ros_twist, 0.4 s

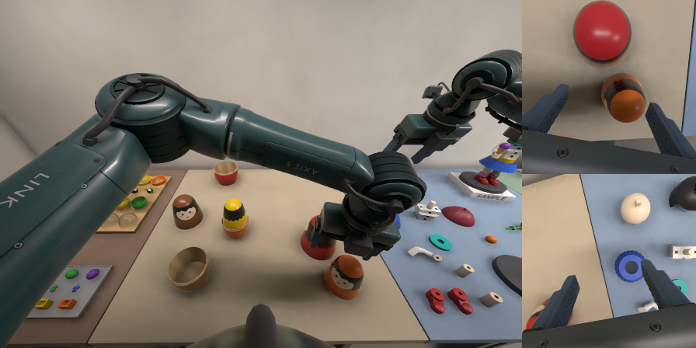R 506 -363 1024, 35 -1 -94, -1 -100 1, 75. L 324 -167 913, 16 -4 -99, -25 -97 -1, 94. Base. Head 0 36. Camera 117 0 1257, 81 0 -59, 0 -100 0

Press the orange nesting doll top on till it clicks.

right_twist: {linear: {x: 0.000, y: 0.000, z: 0.000}, angular: {x: 0.00, y: 0.00, z: 0.00}}
right_gripper: {position: 0.075}
left_twist: {linear: {x: -0.031, y: -0.057, z: -0.151}, angular: {x: 0.00, y: 0.00, z: 0.00}}
left_gripper: {position: 0.094}
cmd_vel: {linear: {x: 0.000, y: 0.000}, angular: {z: 0.000}}
head: {pan: 0.00, tilt: 0.00}
